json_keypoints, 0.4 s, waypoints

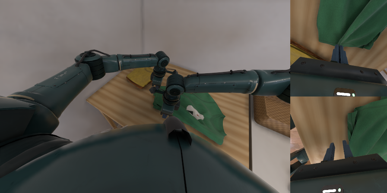R 356 -25 822, -1 0 -100, 100 -9 -1, 26. L 525 46 809, -1 0 -100, -100 8 1, 2. Base. Head 14 53. Camera 101 18 1277, 59 15 -79, 25 -97 0
{"right": {"points": [357.2, -25.3, 942.4, 332.9, -23.0, 822.7, 379.0, -27.0, 822.2]}, "left": {"points": [525.8, 46.2, 929.3, 514.1, 46.8, 809.4, 536.1, 45.1, 809.3]}, "base": [0.0, 0.0, 0.000], "head": [0.248, 0.919]}

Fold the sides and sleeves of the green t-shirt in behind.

{"right": {"points": [355.5, -57.4, 952.4, 329.1, -54.5, 832.8, 378.2, -58.6, 832.1]}, "left": {"points": [551.9, 45.1, 913.9, 523.5, 46.8, 796.9, 543.2, 45.2, 793.8]}, "base": [0.1, 0.1, 0.000]}
